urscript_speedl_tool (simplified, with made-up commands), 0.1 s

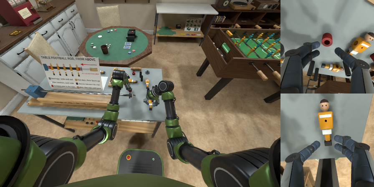R 86 700 388, 0 100 0, 100 0 -6, 33, tips 0 -26 145, 12 24 146, -12 25 146. L -96 698 562, 26 96 5, -20 0 98, 35, tips 0 27 145, 12 -25 147, -12 -26 146. Base. Camera 1543, 0 82 57, 100 0 0

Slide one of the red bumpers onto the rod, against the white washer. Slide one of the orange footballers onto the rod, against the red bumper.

right: speedl(in_tool([0.000, 0.000, 0.000, 0.00, 0.00, 0.00]), a=5)
right: rq_move(188)
right: set_thumb([0.000, 0.000, 0.000])
right: set_index([0.000, 0.000, 0.000])
right: set_middle([0.000, 0.000, 0.000])
left: speedl(in_tool([0.000, 0.000, 0.000, 0.00, 0.00, 0.00]), a=5)
left: rq_move(183)
left: set_thumb([0.000, 0.000, 0.000])
left: set_index([0.000, 0.000, 0.000])
left: set_middle([0.000, 0.000, 0.000])
set_base([0.000, 0.000, 0.00])
